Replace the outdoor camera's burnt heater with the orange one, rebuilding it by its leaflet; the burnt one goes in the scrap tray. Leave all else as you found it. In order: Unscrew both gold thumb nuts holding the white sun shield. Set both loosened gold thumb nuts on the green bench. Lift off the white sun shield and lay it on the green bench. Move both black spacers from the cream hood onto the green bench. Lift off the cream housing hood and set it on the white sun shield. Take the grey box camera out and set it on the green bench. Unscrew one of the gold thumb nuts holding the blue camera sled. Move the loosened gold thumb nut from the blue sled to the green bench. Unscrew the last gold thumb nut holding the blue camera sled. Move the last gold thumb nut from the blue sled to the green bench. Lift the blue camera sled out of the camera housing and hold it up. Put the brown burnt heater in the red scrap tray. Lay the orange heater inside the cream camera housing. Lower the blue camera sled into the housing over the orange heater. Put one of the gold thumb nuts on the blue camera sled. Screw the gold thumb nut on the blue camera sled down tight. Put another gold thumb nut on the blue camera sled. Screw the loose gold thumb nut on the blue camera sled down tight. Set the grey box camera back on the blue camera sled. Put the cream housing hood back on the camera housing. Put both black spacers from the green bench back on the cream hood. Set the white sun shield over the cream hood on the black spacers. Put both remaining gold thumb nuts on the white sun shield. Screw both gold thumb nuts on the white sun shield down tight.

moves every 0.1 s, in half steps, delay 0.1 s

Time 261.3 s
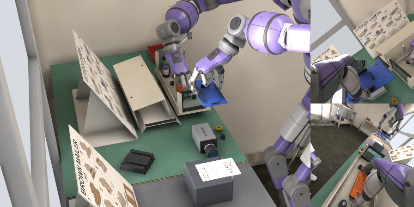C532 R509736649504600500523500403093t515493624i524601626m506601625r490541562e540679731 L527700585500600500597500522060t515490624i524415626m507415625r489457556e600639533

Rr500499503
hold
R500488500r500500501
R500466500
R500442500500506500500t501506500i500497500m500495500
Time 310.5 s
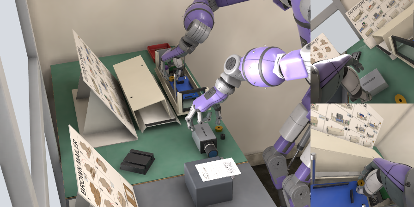C532 R499731662501600501407500536020t516528625i524563626m506563626r490543556e539680727 L524730578500600500597500522070t515496625i524411626m507410625r490459566e596653533

R501502502500482500500t500499500i500502500m500502500
R500502500500444500500t500498500i500502500m500503500e517480549
R500500502500406500500t499496499i500505500m500504500r500499502
R500498502498390500500r500499505
R502500500498386500500t499498500r500499506e537464572
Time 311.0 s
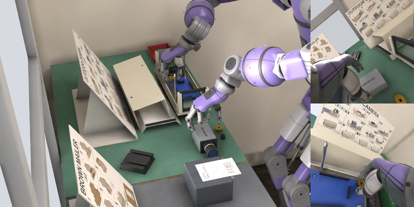C532 R499732663501600501402501481029t516525624i524568626m506568625r490542558e544676740 L524730578500600500597500522070t515496625i524411626m507410625r490459566e596653533

R500498498498398500500t499500500m501501500r500499506
R500498500498404500500r500499505e514460530
R498498500498410500500r500499504
R498498501498416500500
R498500500499418498500
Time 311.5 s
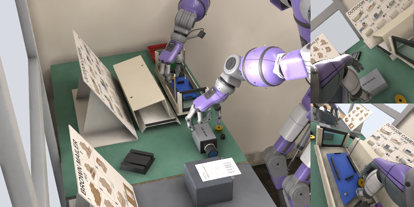C532 R500732663500600502443502418030t515524624i524569626m507569625r490540565e547668747 L524730578500600500597500522070t515496625i524411626m507410625r490459566e596653533

R497498497498418500500
R499498498498414500500
R500498498498408500500
R500498498498396500500
R500500498498390500500
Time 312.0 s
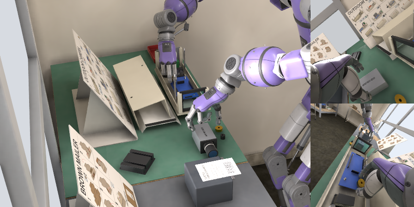C532 R499731663500600501526500403030t515524624i524569626m507569625r490540566e540672736 L524730578500600500597500522070t515496625i524411626m507410625r490459566e596653533

R500502498500388500500
R502500499500402500500t500504500i500494500m500495500
R500498500502442500500t500505500
R500500502502476500500i500494500m500495500
R500500502502492500500t500499500i499494500m500495500
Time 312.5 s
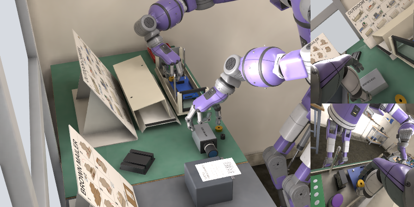C532 R499731663500600500580499439022t515528624i524564626m507565626r490540566e533673718 L523730578500600500597500522070t515496625i524411626m507410625r490459566e596653533

R500500500502496500500i499494500m500499500
R500500500502496500500t500501500i500497500m500499500
Rt501510498i499495498m499495498r500500499
R498502501500498500500t502520494i498491496m499490496r500500497
Rt501520494i498490496
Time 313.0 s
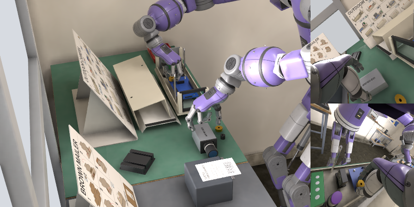C532 R499731663500600500582500442018t515528624i524561626m506563626r490540565e533673717 L524730578500600500597500522070t515496625i524411626m507410625r490459566e596653533

Ri498489496m500489495r500500497
R500500500r500500497
R500500500500512500500e503494515
R500500500500542500500t501519494i498489496r500500497
R500500500500568500500t502521493i498488496m499489495
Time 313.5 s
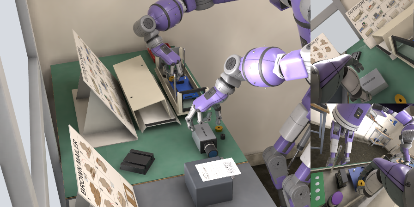C532 R499731663501600501570500429017t515530624i524560625m507563625r490540560e534672721 L524730578500600500597500522070t515496625i524411626m507410625r490459566e596653533

R500500502500582502500t502523492i498487496m499487495r500501497
R500500502500582502500t503526491i498486495m499486494e535494578
R500500500500584500500r500501498
R498500500498584500500t506525491r500501499
R498500500498582500500i496487495r500501499
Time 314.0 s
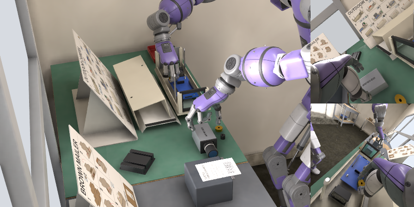C532 R499731663500600501512501401015t512530624i525559625m506562625r490542557e542672739 L524730578500600500597500522070t515496625i524411626m507410625r490459566e596653533

R500500500500582502500e526478545
R500500500500580500500
R498500501500580500500
R498500501500578500500t509525491r500501499
R498500501500580500500
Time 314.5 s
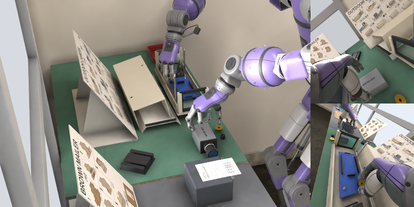C532 R500731662500600501445501416015t511531624i525559625m506563625r490543556e547668747 L524730578500600500597500522070t515496625i524411626m507410625r490459566e596653533

R498500501500582500500
R498500501500580502500t511525490m500485493
R497500503500562502500
R497498503500542500500t513525491
R500500500500494500500t515525491m498484493
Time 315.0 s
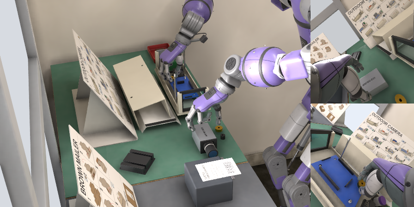C532 R500731662500600500409500460015t508531623i525558625m508563626r490543555e546673744 L524730578500600500597500522070t515496625i524411626m507410625r490459566e596653533

hold
R500500502t517526490
hold
hold
Rt513520493i497490496m500488495
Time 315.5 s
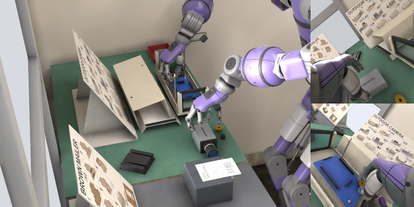C532 R500731662500600500413500451016t510530624i525559625m506563626r490543555e546672745 L524730578500600500597500522070t515496625i524411626m507410625r490459566e596653533

R499500504t504507499i499497499m500496499
Rt500499500i500501500m500501500
R497500503500500500500t500499500i500501500m500501500
Rt501498500i500501500m500501500
R497500503t501498500i499501500m500502500
Rt501495500i499506499m500505500r500499502
R500496502t502498500i499505499m500502499r500498504
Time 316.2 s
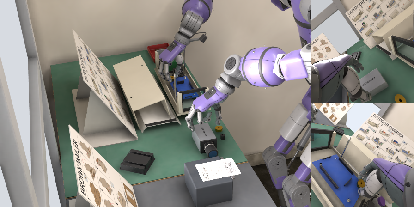C532 R499731663500600500413500451022t510527624i525563626m506566626r490543555e547672745 L523730578500600500597500522070t515496625i524411626m507410625r490459566e596653533

R500480500t503494500i499510499m500506499r500499505
R500460500t503495500r500499505
R500434500500502500500t503496500i500505500r500499505
R499412504500506500500m501502500r500499505e495460503
R498402524500510498500e505452515
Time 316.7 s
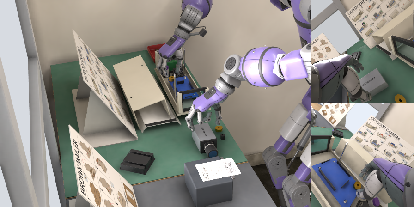C532 R499719663500600500412499453037t514521624i524573625m506573625r490541564e546667746 L523730578500600500597500522070t515496625i524411626m507410625r490459566e596653533

R496404551500512498500e521454532
R493434585500510500500e545468552
R489472608500510500500r500500501e564480562
R488494622500510498500
R488498622500510500500
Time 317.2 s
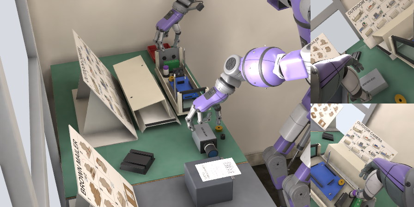C532 R497705682500600500408500461038t514521624i524573625m507573625r490541566e559659759 L524730578500600500597500522070t515496625i524411626m507410625r490459566e596653533

R488502622502510500500
R487502624502510500500
R488510622500510500500
R490524615500510500500
R492558588500510500500
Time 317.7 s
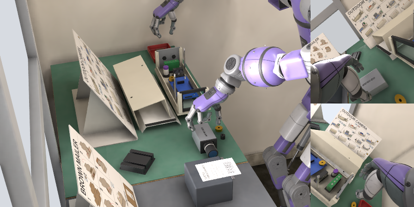C532 R494707716500600500405500470038t514521624i524573625m507573625r490541566e576657770 L524730578500600500597500522070t515496625i524411626m507410625r490459566e596653533

R494594554500510500500
R496618524502508499500
R498616508502508500500
R502602500500506500500
R502576499500504500500
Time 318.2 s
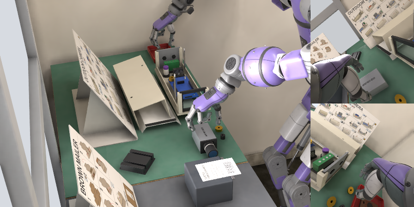C532 R493731724500600500403501476038t514521624i524573625m507573625r490541566e576661769 L523730578500600500597500522070t515496625i524411626m507410625r490459566e596653533

R500544498
hold
R500500500500502502500
hold
R500500500500500500500
